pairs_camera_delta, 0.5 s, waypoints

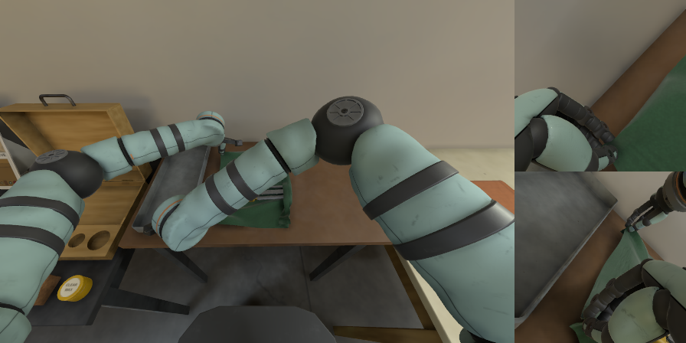R -142 120 489, -6 63 78, 7 -77 63, 0, tips 13 35 102, 18 45 104, 4 45 103. L -135 -74 658, -5 65 76, 11 76 -64, 0, tips 13 -36 102, 18 -47 104, 3 -46 104. Base. Head 0 39. Camera 480, 0 -66 -75

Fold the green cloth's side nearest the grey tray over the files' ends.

R: position x=+6 y=-3 z=-5 rotation rx=+0.0 ry=-1.8 rz=+1.6 grip=+1 thumb thumb_x=+1 thumb_y=+7 thumb_z=-2 index index_x=-1 index_y=-5 index_z=-2 middle middle_x=+0 middle_y=-1 middle_z=+0 | L: position x=+5 y=-3 z=-3 rotation rx=-0.1 ry=-2.1 rz=+1.9 thumb thumb_x=+1 thumb_y=-8 thumb_z=-3 index index_x=-1 index_y=+8 index_z=-2 middle middle_x=+1 middle_y=+2 middle_z=-1 | base forward=+0 left=+0 turn_left=+0.0
